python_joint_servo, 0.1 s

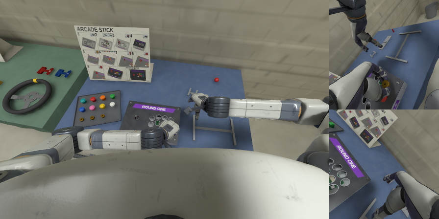R joints 56 59 -93 133 18 -70 80, 413 -174 163, 0 0 -100, 99 14 -1, 95, tips 15 -9 124, 23 101 126, 6 102 126, -10 40 66, -21 39 60. L joints 33 25 -89 130 4 -81 55, 282 -46 130, 0 0 -100, -75 67 0, 18, tips 15 -31 124, 23 -63 125, 6 -64 125, -10 -42 56, -22 -42 51. Torso joints 775. Base. Head -3 62. Camera 114 -3 728, 47 -2 -88, -5 -100 0
right.servo_j([0.983, 1.024, -1.620, 2.320, 0.322, -1.221, 1.397])
right.gripper.move(0.095)
right.move_thumb(0.015, -0.009, 0.124)
right.move_index(0.023, 0.101, 0.126)
right.move_middle(0.006, 0.102, 0.126)
right.move_ring(-0.010, 0.040, 0.066)
right.move_little(-0.021, 0.039, 0.060)
left.servo_j([0.580, 0.434, -1.552, 2.261, 0.077, -1.412, 0.954])
left.gripper.move(0.018)
left.move_thumb(0.015, -0.031, 0.124)
left.move_index(0.023, -0.063, 0.125)
left.move_middle(0.006, -0.064, 0.125)
left.move_ring(-0.010, -0.042, 0.056)
left.move_little(-0.022, -0.042, 0.051)
torso.move(0.775)
base.move(0.000, 0.000, 0.000)
head.move(-0.050, 1.081)

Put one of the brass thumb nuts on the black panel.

right.servo_j([0.982, 1.021, -1.620, 2.319, 0.320, -1.222, 1.398])
right.move_thumb(0.015, -0.008, 0.125)
right.move_index(0.023, 0.102, 0.126)
left.servo_j([0.546, 0.379, -1.586, 2.192, 0.019, -1.395, 0.971])
left.gripper.move(0.003)
left.move_thumb(0.016, -0.041, 0.122)
left.move_index(0.023, -0.059, 0.123)
left.move_middle(0.006, -0.059, 0.123)
left.move_ring(-0.011, -0.043, 0.056)
